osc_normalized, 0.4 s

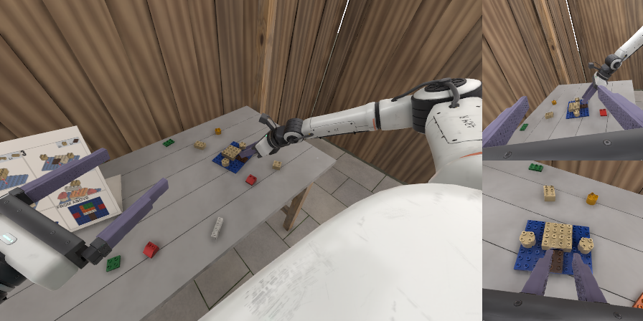R 585 -365 49, 66 23 -72, 34 -94 0, 37. L 425 7 315, 54 -83 -13, -84 -53 -14, 128. Base. Camera 137 -44 559, 58 -39 -72, -55 -83 0

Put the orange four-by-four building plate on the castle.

[0.012, -0.417, 0.083, -0.003, -0.009, -0.431, -0.20, 0.000, 0.000, 0.000, 0.000, 0.000, 0.000, -1.00, 0.000, 0.000, 0.000]
